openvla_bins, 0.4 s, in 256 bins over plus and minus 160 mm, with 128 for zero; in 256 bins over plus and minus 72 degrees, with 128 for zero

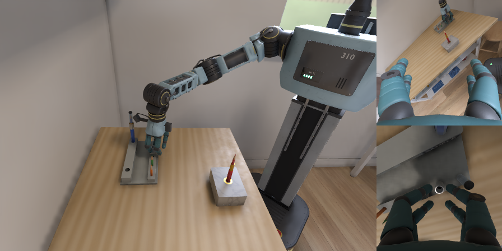R -118 84 781, -8 82 56, 28 -52 80, 24, tips 19 -20 131, 19 20 131, -19 20 131, -19 -20 131. L 454 46 409, -85 33 42, 42 -5 90, 112, tips 19 66 131, 19 -66 131, -19 -66 131, -19 66 131. Base. Camera 551, 8 -82 -56

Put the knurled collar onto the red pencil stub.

128 128 128 128 128 128 32 128 131 128 128 123 128 128 124 128 128 132 128 128 128 128 128 128 128 255 128 128 128 128 128 128 128 128 128 128 128 128 128 128 128
